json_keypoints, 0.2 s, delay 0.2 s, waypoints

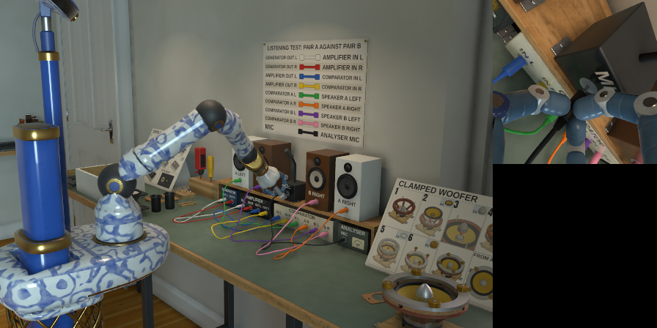R 733 -8 139, 70 -2 -71, 33 -87 35, 7, tips 0 -13 133, 7 4 130, -11 8 133. Base. Camera -591 -1372 642, 63 75 -20, 77 -64 0
{"arm": {"points": [648.8, -6.1, 224.8, 728.6, 3.8, 134.7, 737.7, -19.9, 144.2], "thumb": [0.0, -13.1, 132.7], "index": [7.0, 3.5, 129.9], "middle": [-11.3, 7.8, 132.7]}, "base": [0.0, 0.0, 0.000]}

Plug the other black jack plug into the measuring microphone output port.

{"arm": {"points": [641.0, -7.8, 216.2, 729.7, 1.3, 135.3, 736.2, -16.0, 142.9], "thumb": [0.0, -8.4, 130.0], "index": [5.3, 3.2, 129.3], "middle": [-5.5, 1.6, 127.8]}, "base": [0.0, -0.1, 0.000]}
